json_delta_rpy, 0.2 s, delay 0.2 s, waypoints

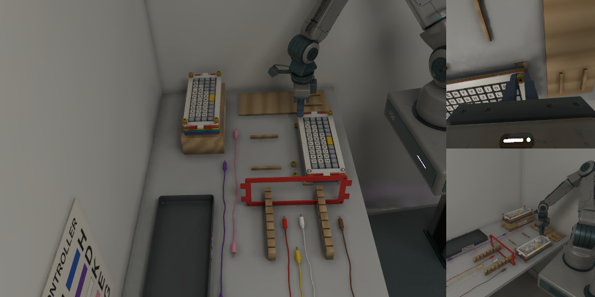R 415 -187 63, -1 0 -100, -24 -97 0, 13. Base. Camera 739 930 980, -4 -73 -68, -99 12 -7

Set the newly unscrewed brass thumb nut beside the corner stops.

{"arm": {"position": {"x": 0.0, "y": 0.2, "z": -1.4}, "rotation": {"roll": -0.1, "pitch": 0.1, "yaw": -30.7}, "grip": 0.24}, "base": {"forward": -0.1, "left": 0.0, "turn_left": 0.0}}
